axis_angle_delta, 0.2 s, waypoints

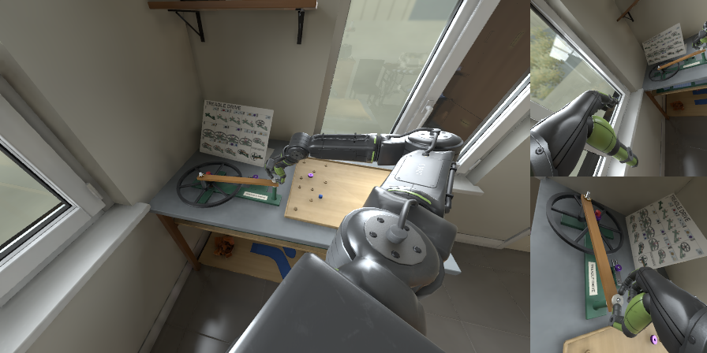R 394 -476 124, -8 -1 -100, 98 -16 -8, 9, tips 17 30 107, 18 63 108, 6 44 64, -10 42 57, -22 41 52. L 205 270 500, 24 -11 -97, -86 43 -26, 96, tips 15 12 123, 21 -106 124, 4 -106 125, -13 -107 122, -28 -104 102. Base. Head -48 42. Camera 76 -63 617, 50 -55 -67, -74 -67 0

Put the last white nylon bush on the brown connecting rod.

right position: 0.0 0.0 -0.6; rotation: -0.39 -0.92 -0.09 0.4; gripper: 0.0; thumb: 0.1 0.2 -0.2; index: 0.1 -0.4 -0.1; middle: 0.0 0.0 0.1; ring: 0.0 -0.1 0.0; little: 0.0 0.0 0.0
left position: 0.0 0.0 0.0
base: -0.1 0.0 0.0
head: 0.5 0.0
